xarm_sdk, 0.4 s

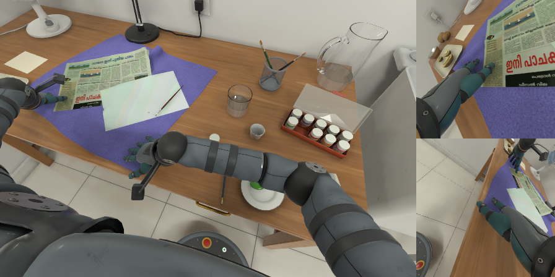R 270 233 755, 1 -9 -100, 18 98 -9, 48, tips 69 88 87, 35 146 93, 6 156 99, -23 145 97, -49 124 82. L 345 677 740, -6 -4 -100, -50 -87 7, 50, tips 69 -88 87, 34 -147 92, 5 -159 94, -23 -148 93, -49 -124 82. Camera 118 26 1280, 50 17 -85, 32 -95 0
right.set_servo_cartesian([270.5, 233.4, 755.3, -174.8, 1.4, 169.6])
right.set_gripper_position(427)
right.move_thumb(68.5, 87.8, 86.8)
right.move_index(34.6, 145.9, 93.4)
right.move_middle(6.0, 156.0, 99.2)
right.move_ring(-22.9, 145.2, 97.1)
right.move_little(-49.1, 123.9, 81.7)
left.set_servo_cartesian([344.8, 677.1, 739.6, 176.1, 1.9, -30.0])
left.set_gripper_position(446)
left.move_thumb(68.8, -87.8, 86.9)
left.move_index(34.2, -146.8, 92.2)
left.move_middle(5.3, -159.5, 93.6)
left.move_ring(-22.9, -147.8, 93.5)
left.move_little(-49.1, -124.2, 81.6)

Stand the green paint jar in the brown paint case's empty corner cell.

right.set_servo_cartesian([269.4, 234.8, 741.2, -175.1, 1.3, 169.5])
right.set_gripper_position(428)
right.move_thumb(68.3, 87.8, 86.9)
right.move_index(34.2, 145.3, 94.0)
right.move_middle(5.7, 156.8, 98.4)
right.move_ring(-23.2, 147.6, 93.9)
right.move_little(-48.9, 123.6, 81.8)
left.set_servo_cartesian([342.7, 674.7, 736.7, 174.7, 2.0, -29.9])
left.set_gripper_position(410)
left.move_thumb(68.2, -87.7, 86.9)
left.move_index(34.3, -146.5, 93.4)
left.move_middle(6.2, -153.0, 102.3)
left.move_ring(-22.9, -147.6, 93.4)
left.move_little(-49.2, -124.3, 81.7)
